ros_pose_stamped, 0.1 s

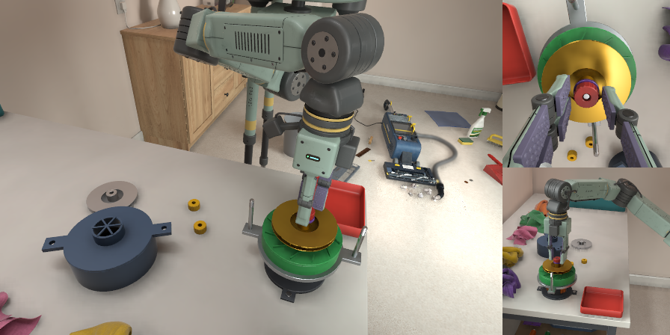R 737 164 155, 0 0 -100, 99 -12 0, 33. Base. Camera 1104 176 489, -77 -23 -59, -32 95 4
pose: {position: {x: 0.7366, y: 0.1637, z: 0.1554}, orientation: {x: -0.749, y: -0.662, z: 0.000, w: 0.000}}
gripper: {position: 0.0325}
base: {forward: 0.0000, left: 0.0000, turn_left: 0.000}

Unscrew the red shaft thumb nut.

pose: {position: {x: 0.7380, y: 0.1640, z: 0.1554}, orientation: {x: -0.749, y: -0.663, z: 0.000, w: 0.000}}
gripper: {position: 0.0146}
base: {forward: 0.0001, left: 0.0000, turn_left: 0.000}
